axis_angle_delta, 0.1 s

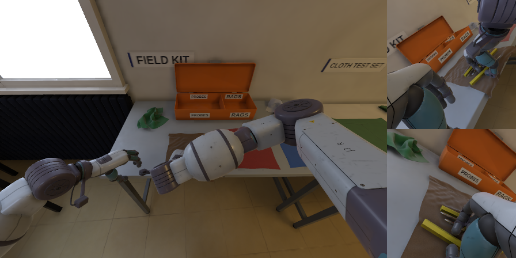R 552 67 822, 14 -5 -99, 95 -28 15, 10, tips 24 37 133, 26 80 135, 9 54 93. L 489 267 903, 20 -14 -97, -80 56 -24, 50, tips 21 -23 153, 30 -93 155, 6 -93 154. Base. Head 0 45. Camera 196 0 1447, 71 0 -71, 0 -100 0

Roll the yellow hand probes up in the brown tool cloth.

right position: 0.0 0.0 0.0; gripper: 0.5; thumb: 0.0 0.4 0.0; index: 0.1 -0.5 0.0; middle: 0.0 0.0 0.0
left position: 0.0 0.0 0.0; gripper: 5.0; thumb: 0.0 0.0 0.0; index: 0.0 0.0 0.0; middle: 0.0 0.0 0.0
base: 0.0 0.0 0.0
